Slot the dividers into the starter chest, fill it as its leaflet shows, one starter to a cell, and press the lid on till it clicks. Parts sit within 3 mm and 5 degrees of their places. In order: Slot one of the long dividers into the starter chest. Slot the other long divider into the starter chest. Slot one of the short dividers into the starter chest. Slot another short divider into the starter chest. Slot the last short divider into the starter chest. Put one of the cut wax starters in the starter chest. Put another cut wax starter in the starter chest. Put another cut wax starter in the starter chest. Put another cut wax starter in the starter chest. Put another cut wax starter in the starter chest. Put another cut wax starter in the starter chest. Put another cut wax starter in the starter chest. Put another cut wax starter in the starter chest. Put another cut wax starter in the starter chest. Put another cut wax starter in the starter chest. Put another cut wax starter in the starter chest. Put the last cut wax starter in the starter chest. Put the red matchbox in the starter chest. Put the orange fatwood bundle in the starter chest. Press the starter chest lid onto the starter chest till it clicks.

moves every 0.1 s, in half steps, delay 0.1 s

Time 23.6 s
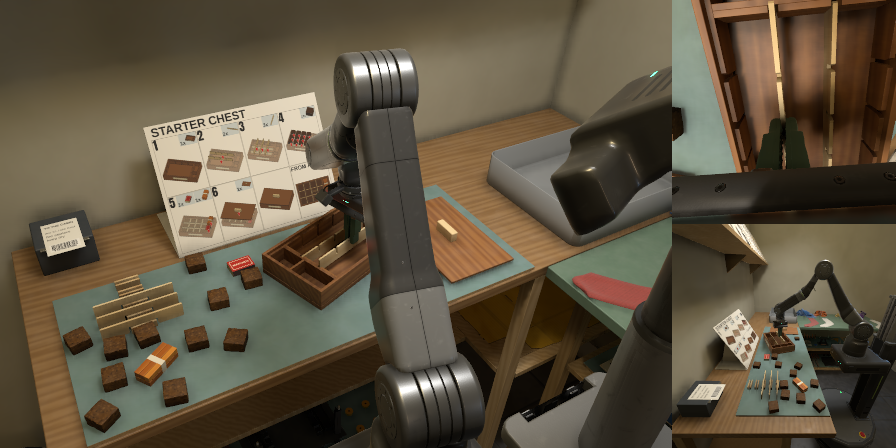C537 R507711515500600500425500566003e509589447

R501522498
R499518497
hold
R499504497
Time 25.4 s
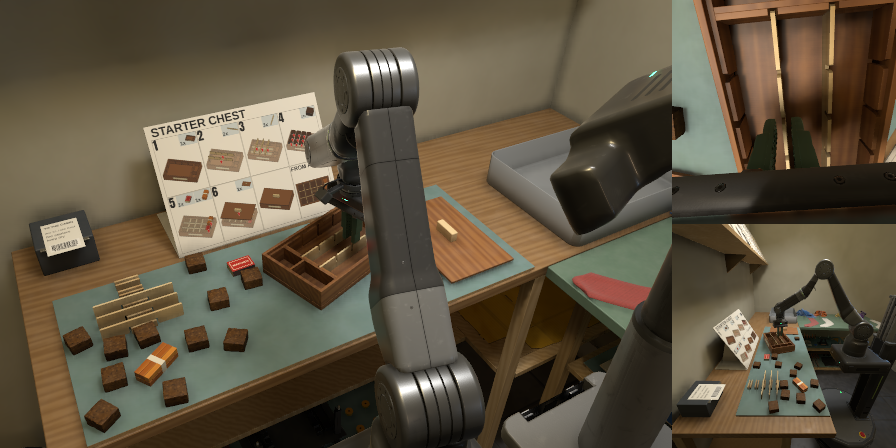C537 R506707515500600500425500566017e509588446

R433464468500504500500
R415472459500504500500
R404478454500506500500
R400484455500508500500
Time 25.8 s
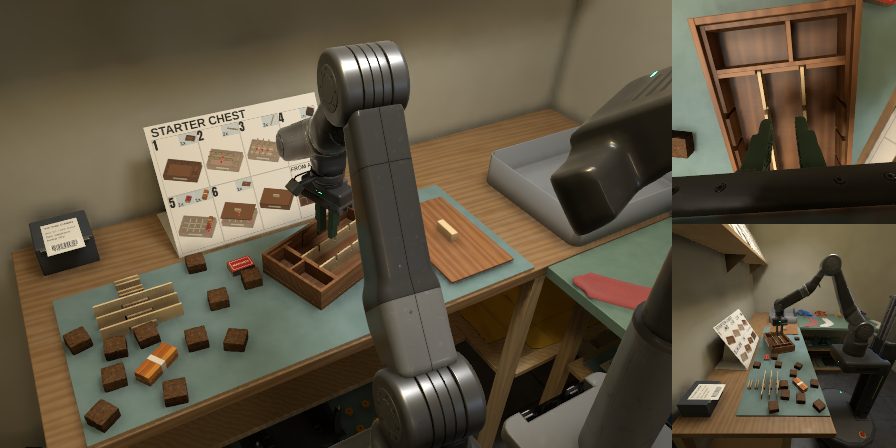C537 R490700507501600500427500568022e504583438

R400490453499510502500
R400492453499510502500
R400492453500510500500
R400494455500510500500
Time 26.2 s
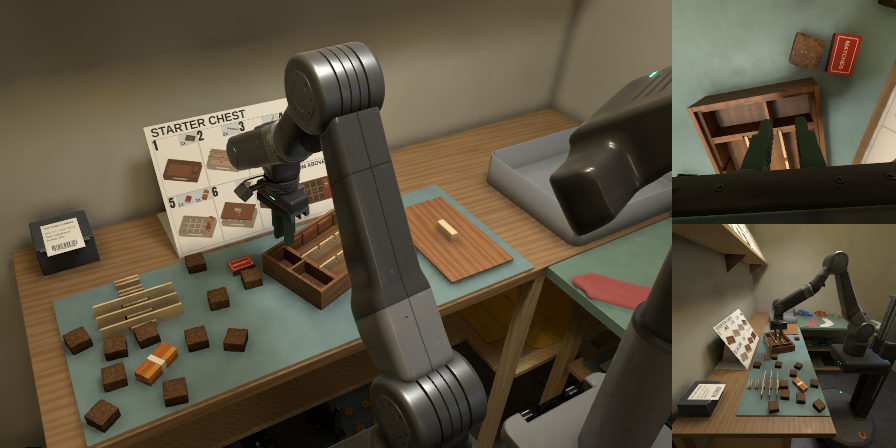C537 R465697496501600500433500574022e492581429

R400498455499512502500
R400502453499512502500
R400502453499512502500
R400504455499512502500
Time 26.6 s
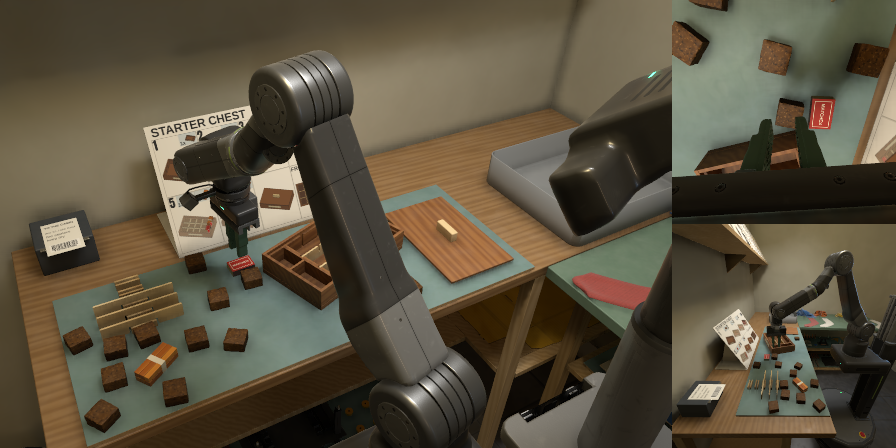C537 R443698486501600500440500580022e482583424

R402506455500510500500
R402510453500510500500
R402512453499510502500
R402516453499508502500
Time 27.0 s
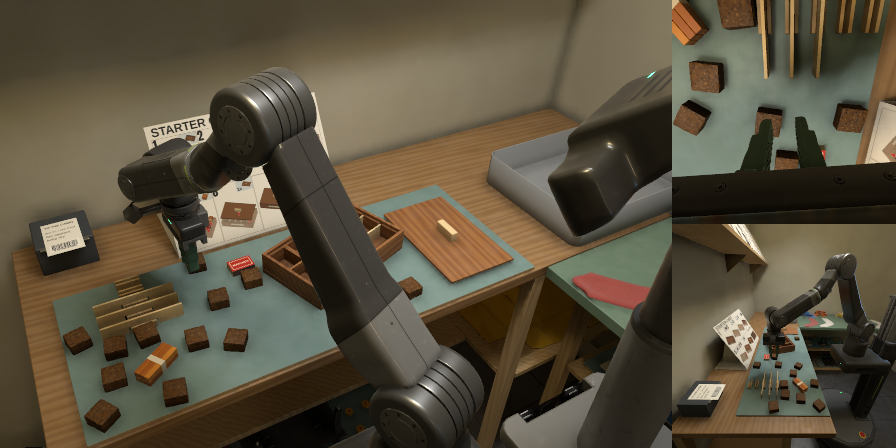C537 R423700478501600500446501584022e473587421

R409520458499508502500
R418524462501506503500
R436522471501504503500
R460516480500504500500
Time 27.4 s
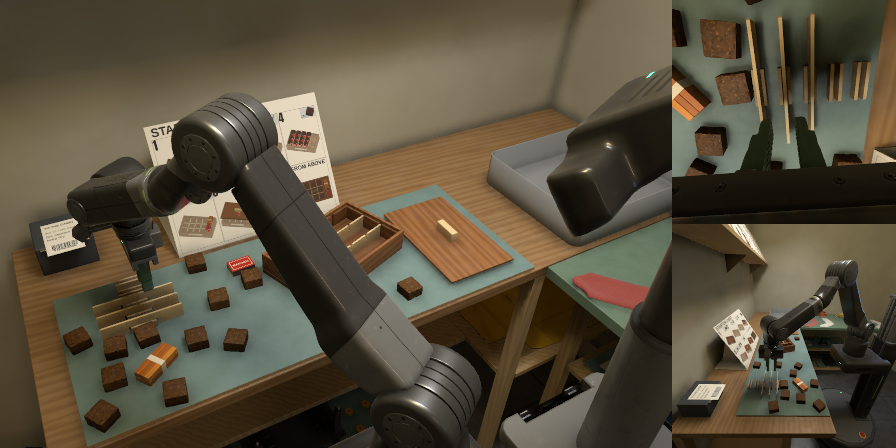C537 R403705469500600500450500587022e462594417

R482508491
R495502496
R501498498
hold
hold
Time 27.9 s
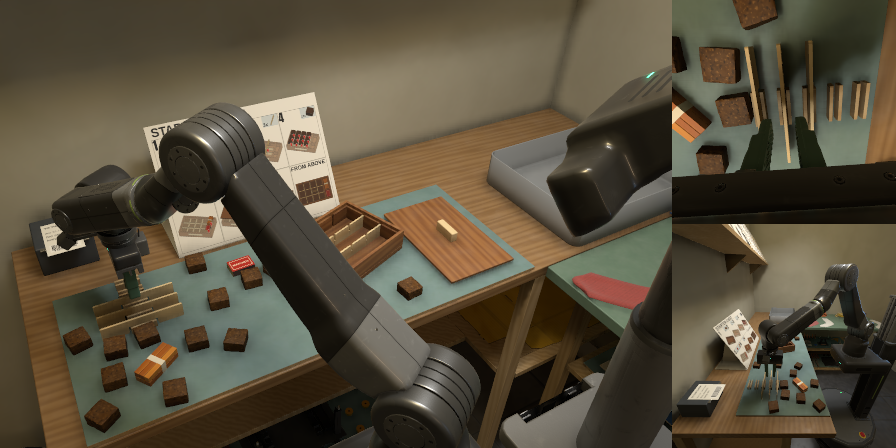C537 R399706467501600500452500588022e458597416

hold
hold
R506498500
hold
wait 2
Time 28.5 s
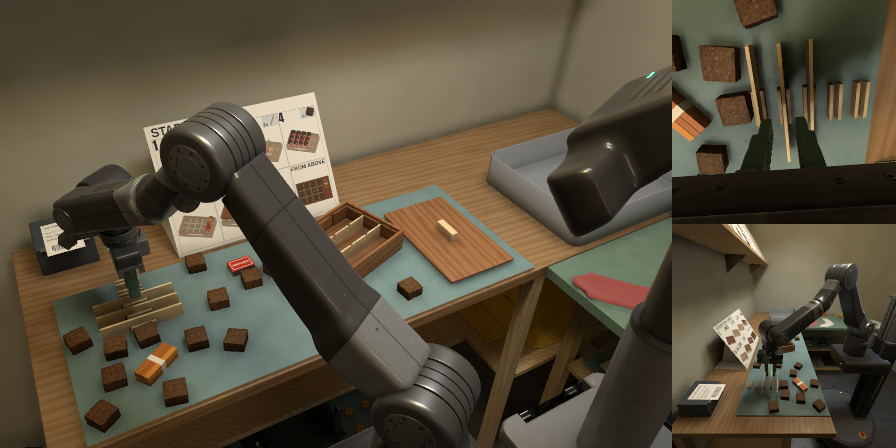C537 R399706467501600500452500588022e458597416

R502506501
R502516501
R504530500
R504540500
R503540499
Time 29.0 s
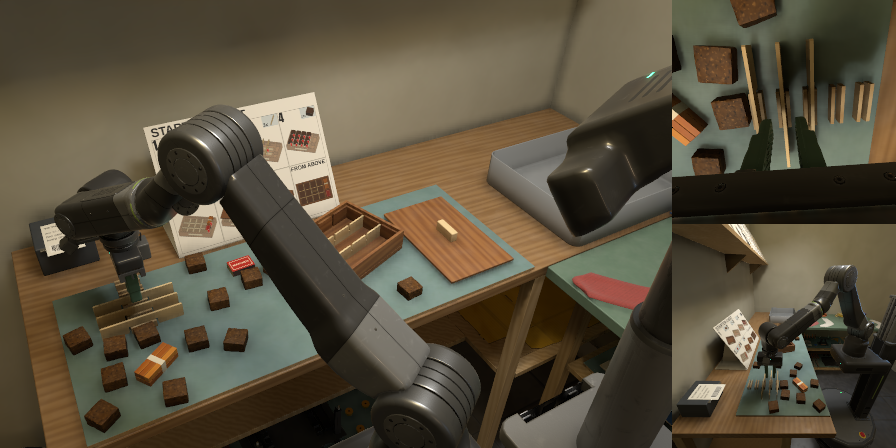C537 R399710467501600500452500588022e457599417

R500532500
R503522499
R503512499
R503506499
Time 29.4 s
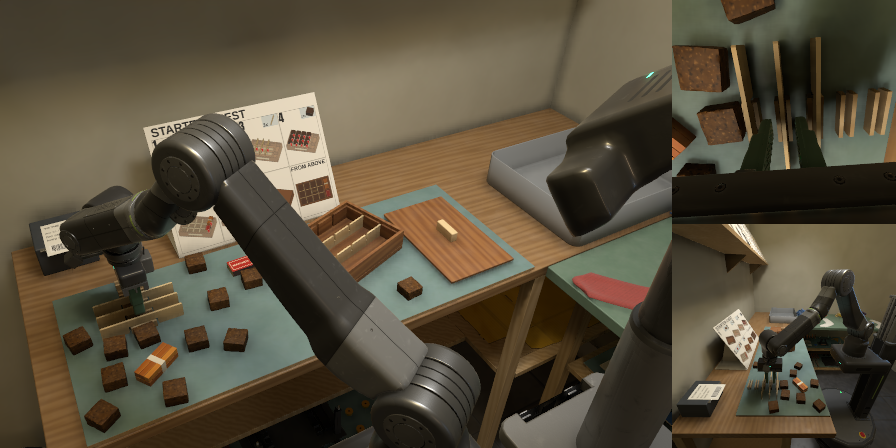C537 R399718468501600500452501588022e454602419

hold
hold
R503498499500500500478
hold
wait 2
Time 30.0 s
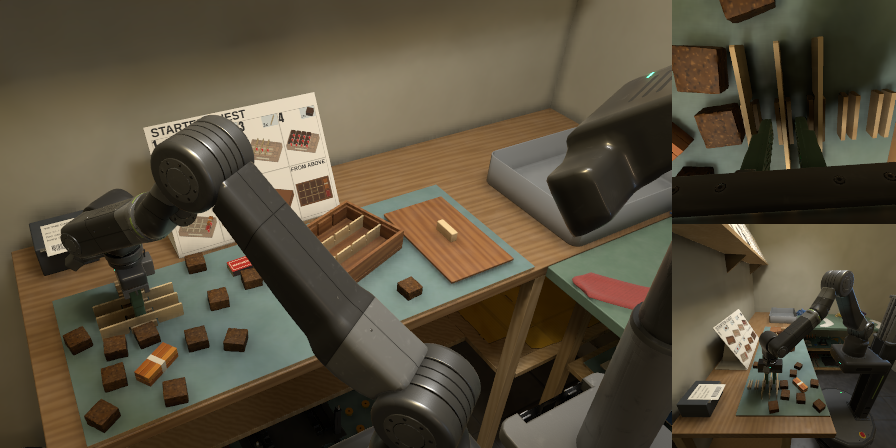C537 R399719467501600500452500588022e454603419

hold
hold
hold
hold
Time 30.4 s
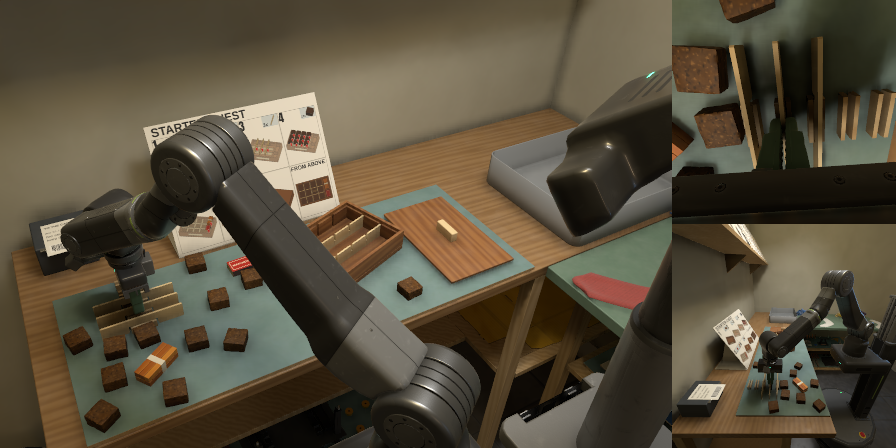C537 R399719467501600500452500588003e454603419

R502486501
R502472501
R504458500499496502500
R510448502499490502500
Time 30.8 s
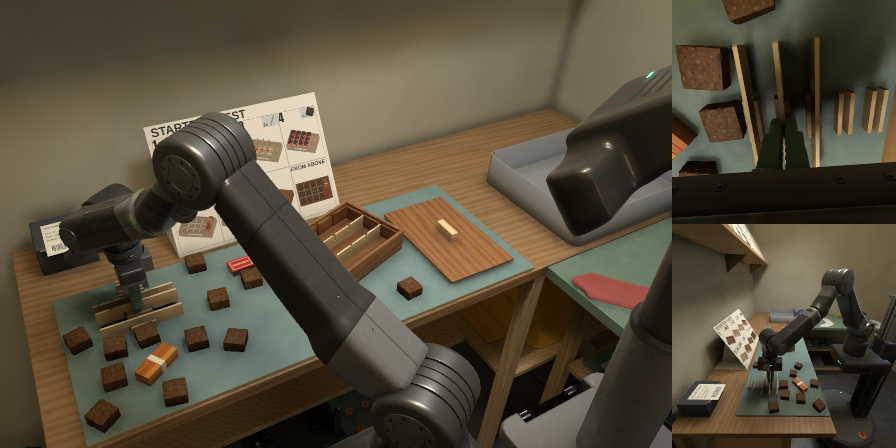C537 R399714468500600500451500587003e456600418

R530450512500480500500
R550460521500470500500
R565470527500464500500
R568476529500462500500
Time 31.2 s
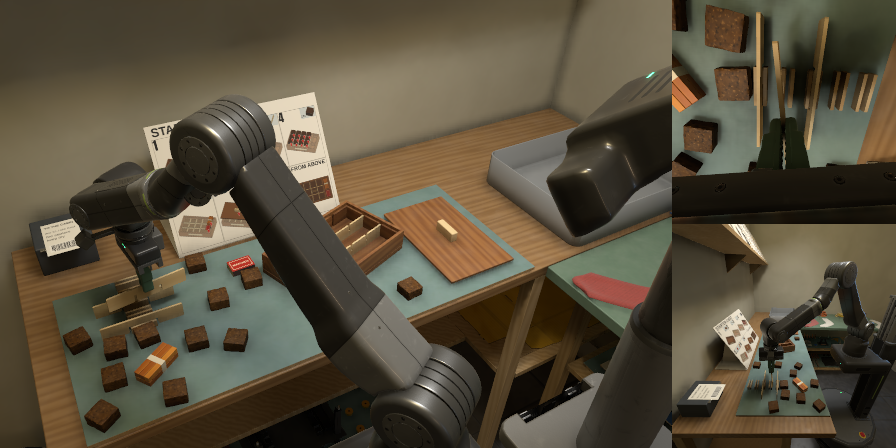C537 R407706471500600500436500577003e461595418

R570482529500462500500
R572486530500464500500
R571488532501464498500
R571488532501462498500
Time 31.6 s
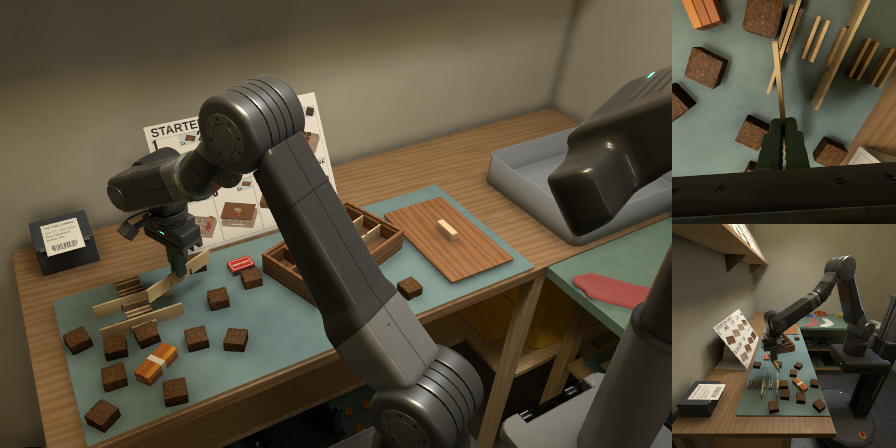C537 R424702479500600500415500553003e472588421

R572490530500462500500
R572490530500462500500
R572492530500462500500
R572494530500462500500
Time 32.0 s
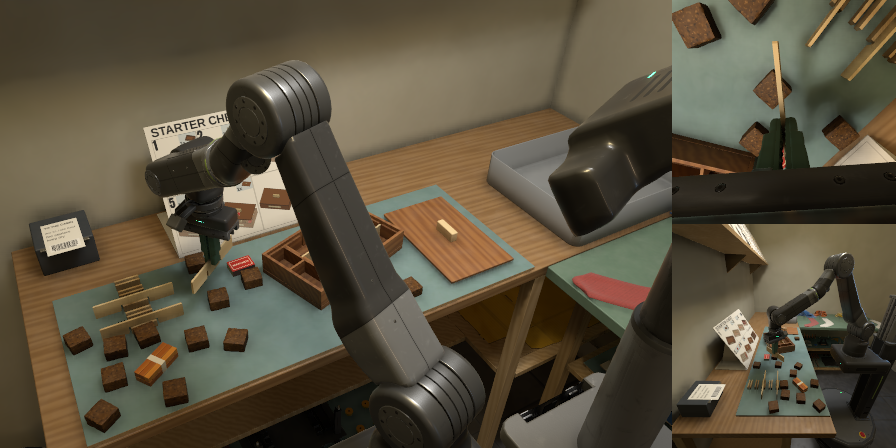C537 R437700485500600500404500529003e478585424

R570494529500462500500
R570496529501462498500
R572498530501462498500
R572498530500462500500
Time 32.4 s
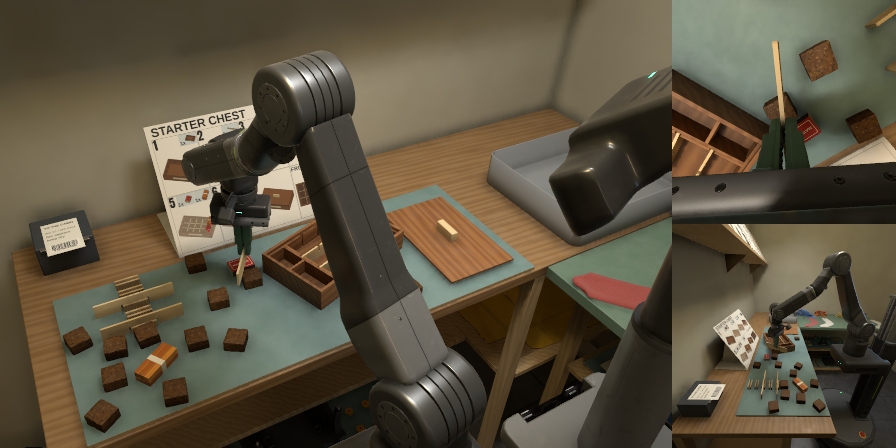C537 R453700491500600500400500501003e485583427

R571498532500462500500
R571500532502462501500
R570502529502462501500
R571502528501462498500
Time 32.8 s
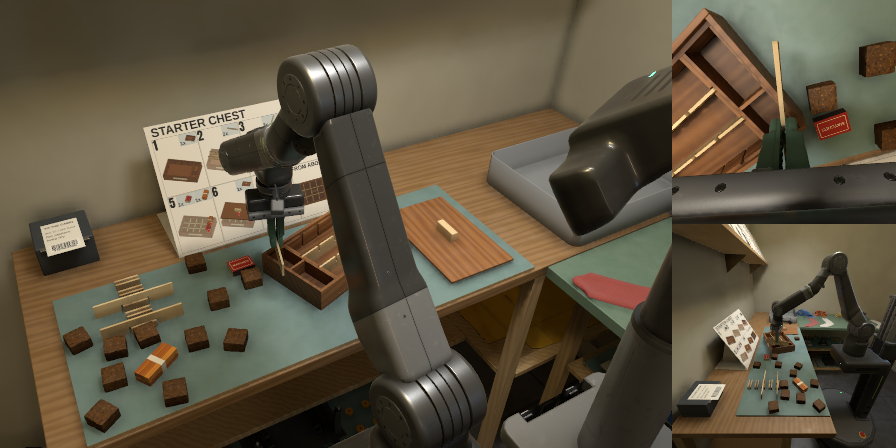C537 R469700499499600500404499472003e492582431

R570504529501462498500
R570506529500462500500
R570508529500464500500
R565510527501464498500
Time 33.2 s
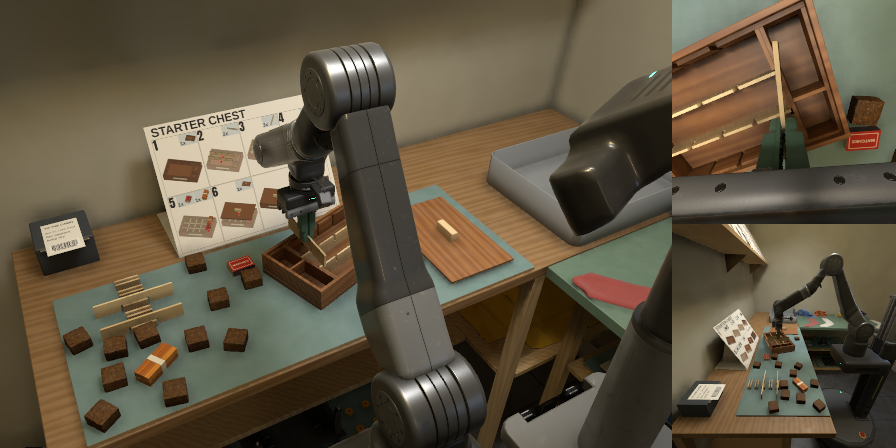C537 R484701505500600500416499445003e499583435

R550510521501464498500
R532508512500466500500
R516502504500478500500
hold
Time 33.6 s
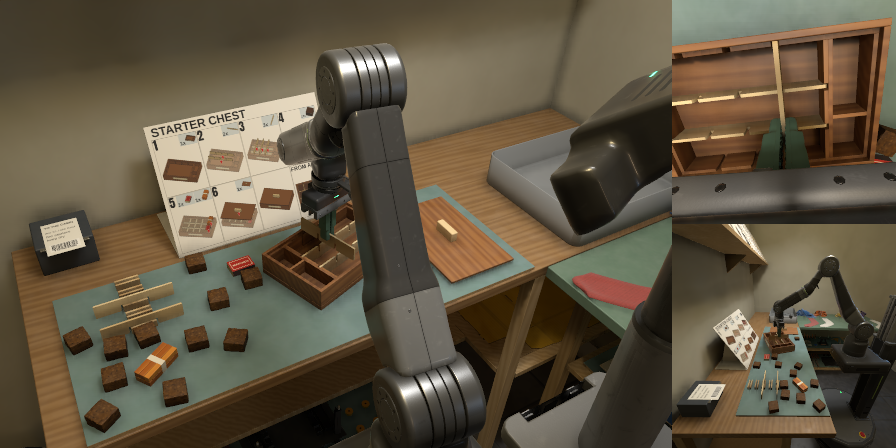C537 R494704510500600499433499426003e503584440

hold
hold
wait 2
R499500497
R497500497
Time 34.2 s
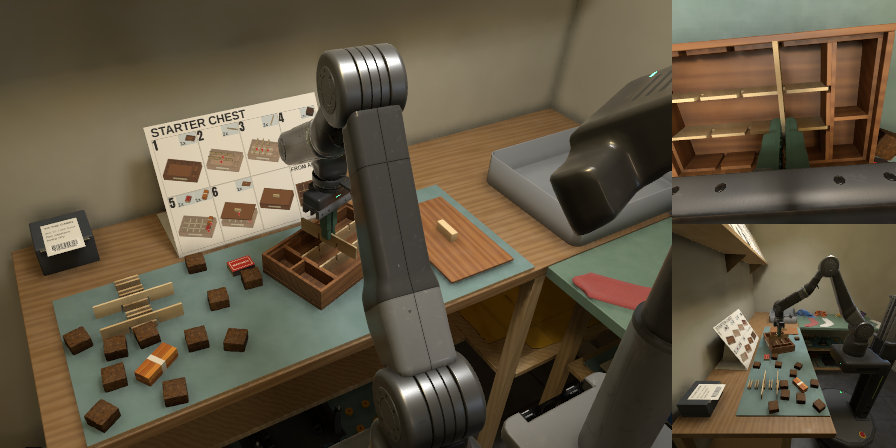C537 R494704510500600499434500425003e504584440

hold
hold
hold
R501508498
R501520498
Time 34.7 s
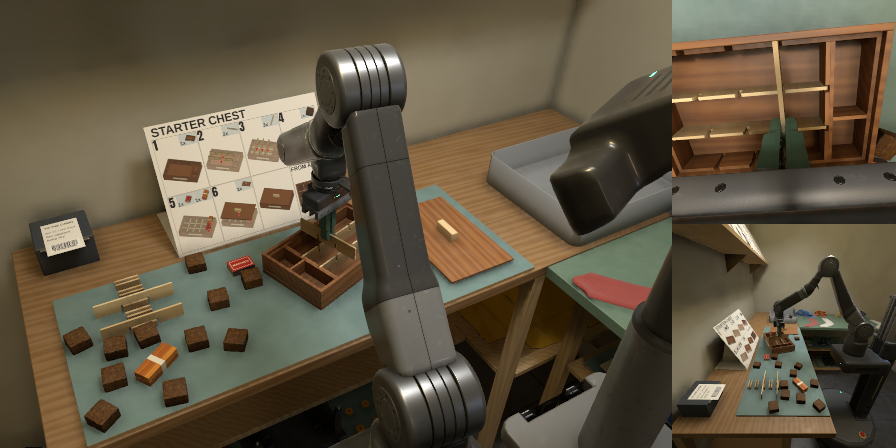C537 R493704509500600499434500425003e503584440

R501528498
R501530498
R501532498
R501532498502500501500
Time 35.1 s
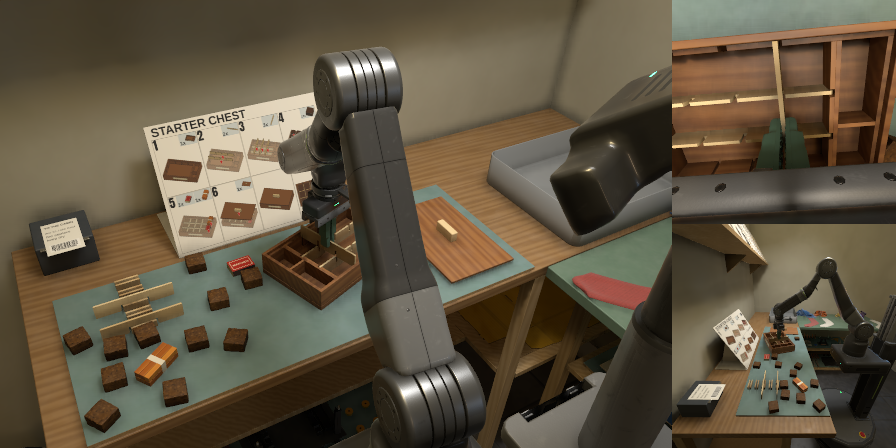C537 R493709509500600499434500425003e502587443

R501528498
R501522498
R501510498
R501502498
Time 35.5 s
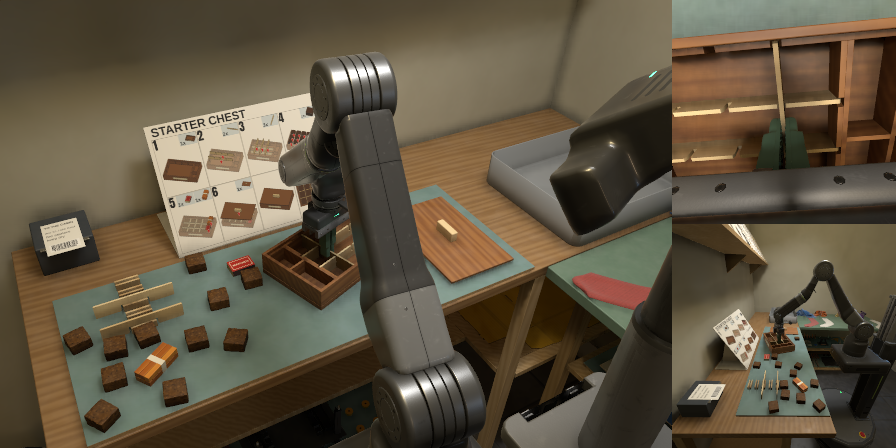C537 R493716509500600500434500425003e501590446

hold
hold
R501500498500500500511
hold
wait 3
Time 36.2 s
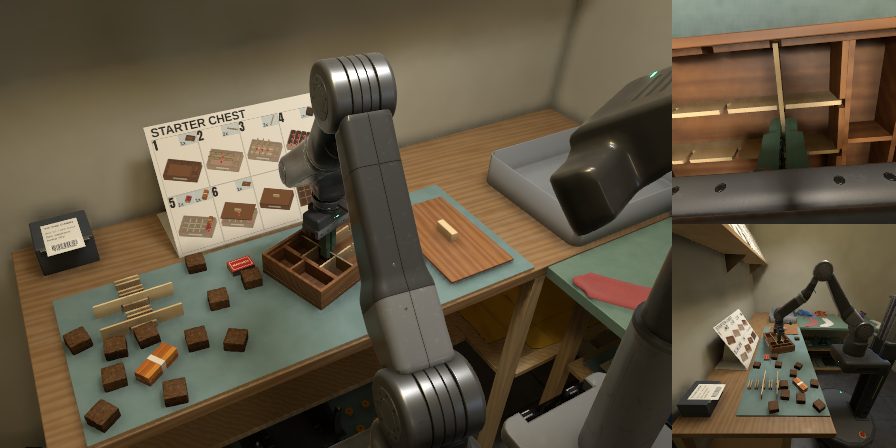C537 R493716509500600500434500425012e501590446

hold
R499492497
R499480497
R498464499500500500508
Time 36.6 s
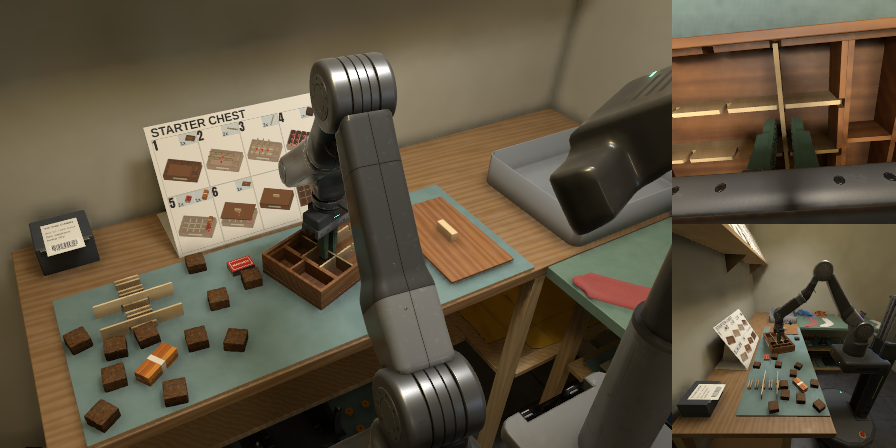C537 R493715509500600500434500425014e501590446

R498446499500498500500
R486444492500492500500
R462456483500484500500
R435470475500478500500
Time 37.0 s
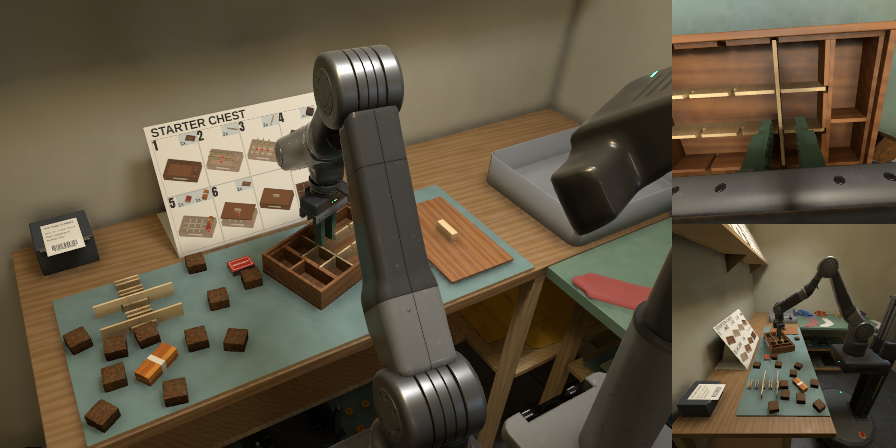C537 R489704508500600500439500421022e501584439

R412480468500472500500
R400488463500470500500
R397494460500468500500
R399496461500466500500
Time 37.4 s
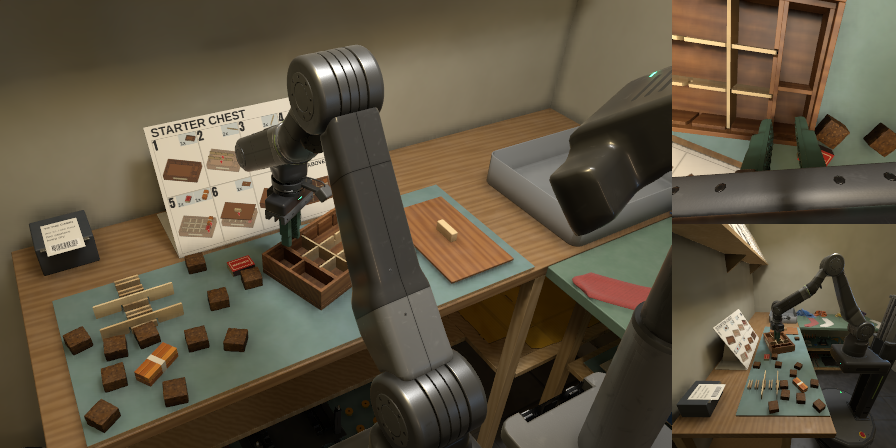C537 R471701502500600500455500411022e495583434

R399500463500464500500
R399502463499464502500
R399502463499464502500
R399504461500464500500
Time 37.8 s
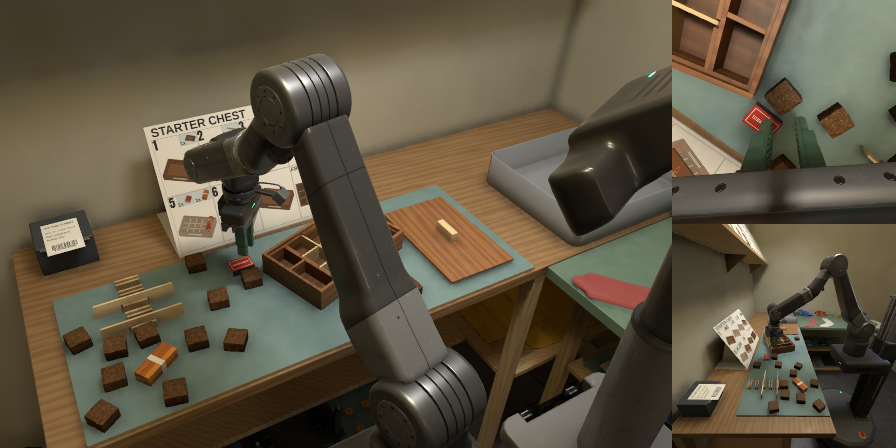C537 R448701494500600500481500402022e484585430

R399506461500462500500
R399506463499462502500
R400506463499464502500
R400508463499466502500
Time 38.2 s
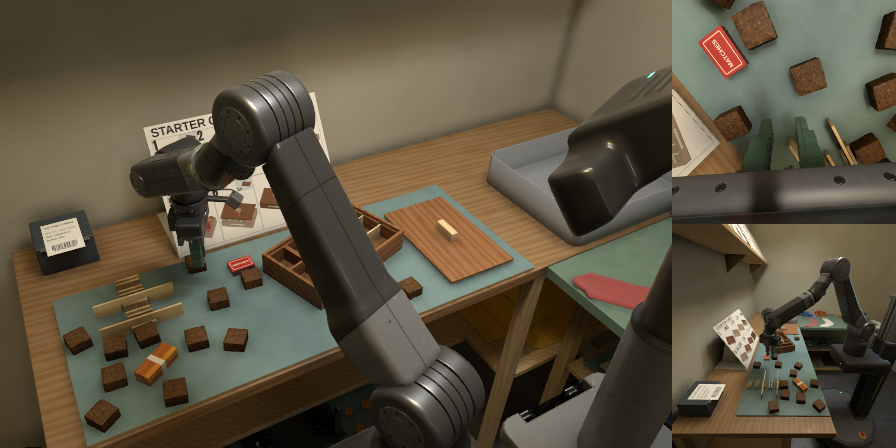C537 R425703486501600500510500400022e473590426

R401510462499466502500
R405510463499468502500
R414508467500472500500
R435506475502474501500
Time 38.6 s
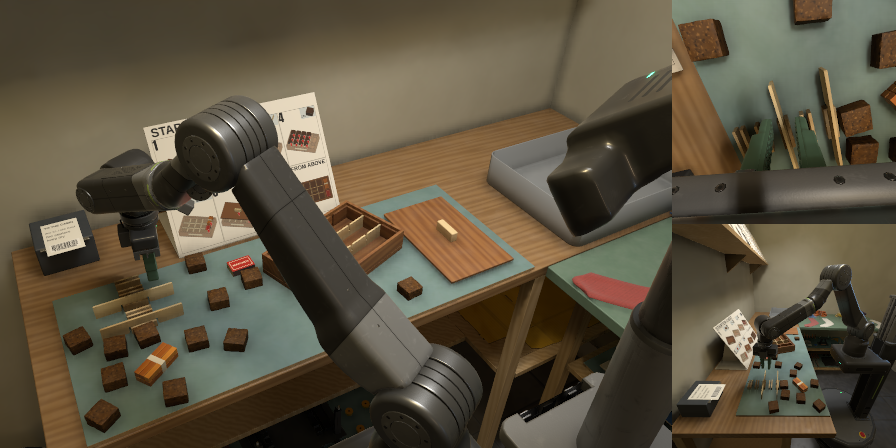C537 R404705478501600500534499406022e461597423

R457504483501476503500
R479502492499482502500
hold
R501498498
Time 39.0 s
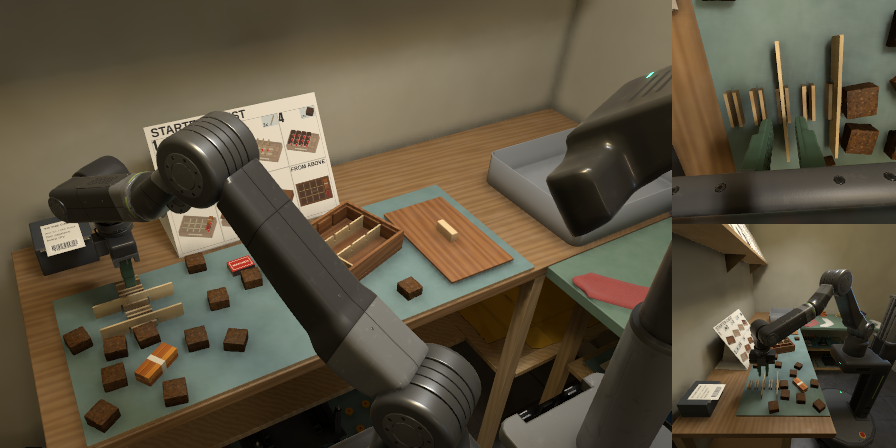C537 R395707475501600500548500413022e455602421

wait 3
R504498501
R506498502
hold
hold
